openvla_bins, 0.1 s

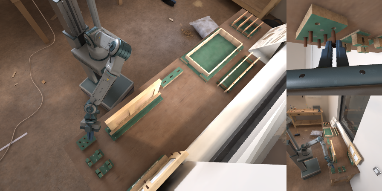R -330 266 937, -16 91 38, 98 18 -2, 7. Base. Camera 1041, 5 -39 -92

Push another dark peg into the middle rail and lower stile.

128 126 123 128 128 128 0 128 128 128
